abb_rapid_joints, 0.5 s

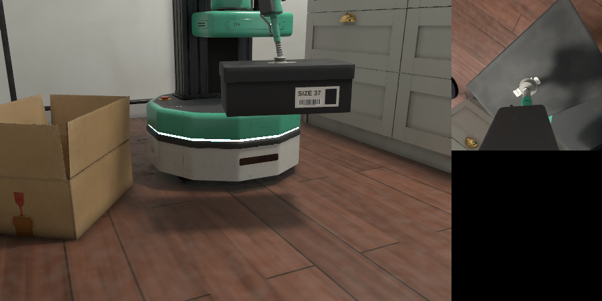R joints 10 4 27 118 23 22 22, 424 -24 409, 20 11 -97, -77 -60 -23, 0. Torso joints 212. Camera 1374 -609 508, -87 39 -29, 41 91 0
MoveAbsJ [10.0,4.0,27.2,118.0,22.8,21.9,21.8], vmax, fine, tool0;
g_MoveTo 0.0;
Set_torso [212.0];

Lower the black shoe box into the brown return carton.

MoveAbsJ [23.7,0.4,23.5,121.2,17.0,24.1,35.0], vmax, fine, tool0;
